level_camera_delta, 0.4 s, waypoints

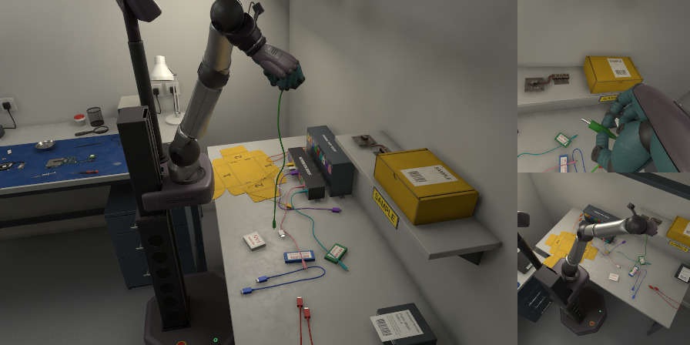R 60 342 950, 14 94 30, 91 0 -42, 0, tips 18 36 106, 19 56 107, 7 46 63, -10 43 56, -22 42 51. Base. Camera 1819, -2 53 85, 100 4 0

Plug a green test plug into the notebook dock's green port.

R500499502500500500501t500505498i501495497m500500500r500500500l500500500 B500500500
